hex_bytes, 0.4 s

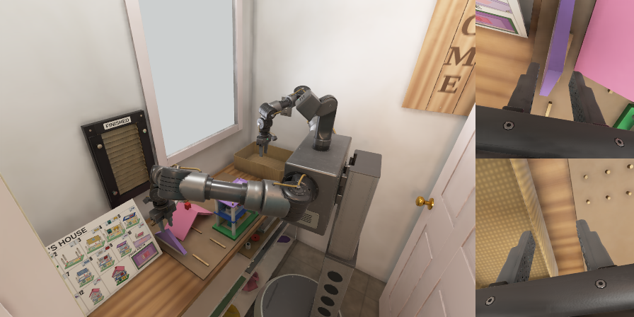R 159 683 1321, 0 100 0, -58 0 -81, 48. L -342 789 788, 0 100 0, 58 0 81, 36. Base. Camera 924, -1 48 88, 100 1 0

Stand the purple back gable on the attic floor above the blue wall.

8008008008008008008F5805805980800800800AD3800800800
